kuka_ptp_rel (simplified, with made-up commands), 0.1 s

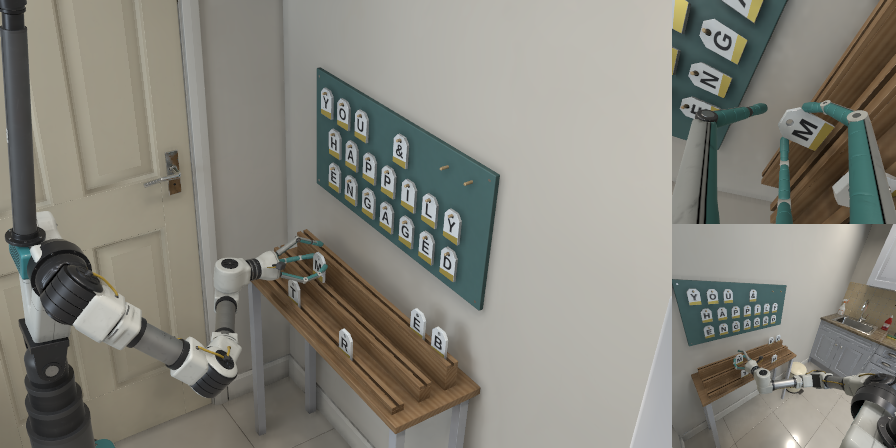R joints 52 20 -73 90 -35 -62 -92, 800 10 156, 99 4 -13, -13 -1 -99, 62, tips 0 -36 200, 33 20 200, -32 20 200. Torso joints 258. Base. Camera -220 -1792 1536, 44 73 -52, 86 -51 1

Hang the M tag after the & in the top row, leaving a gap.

PTP_REL {A1 1.42, A2 0.27, A3 0.93, A4 2.13, A5 2.51, A6 -1.37, A7 -2.47}
GRIP(46.0)
SET_index({index_x -0.8, index_y -0.4, index_z -1.0})
